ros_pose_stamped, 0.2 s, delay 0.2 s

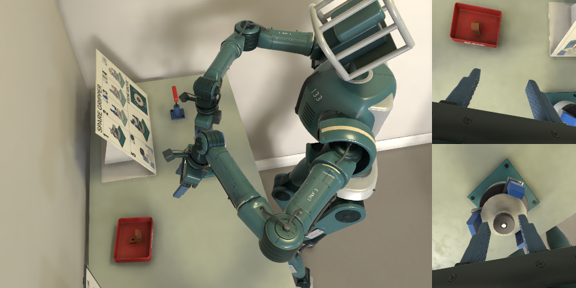R 442 66 1014, 0 0 -100, -11 -99 0, 44. L 479 300 1055, 44 7 -89, 15 -99 0, 70. Base. Camera 249 908 2006, 12 -63 -77, -98 -18 -1
right_pose: {position: {x: 0.4419, y: 0.0660, z: 1.0137}, orientation: {x: 0.999, y: -0.053, z: 0.002, w: 0.001}}
right_gripper: {position: 0.0438}
left_pose: {position: {x: 0.4792, y: 0.2998, z: 1.0546}, orientation: {x: -0.970, y: -0.075, z: -0.230, w: 0.018}}
left_gripper: {position: 0.0701}
base: {forward: 0.0000, left: 0.0000, turn_left: 0.000}

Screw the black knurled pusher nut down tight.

right_pose: {position: {x: 0.4536, y: 0.0514, z: 1.0521}, orientation: {x: 0.999, y: -0.040, z: 0.023, w: -0.004}}
right_gripper: {position: 0.0698}
left_pose: {position: {x: 0.4791, y: 0.2998, z: 1.0547}, orientation: {x: -0.970, y: -0.075, z: -0.231, w: 0.018}}
base: {forward: -0.0002, left: 0.0000, turn_left: 0.000}
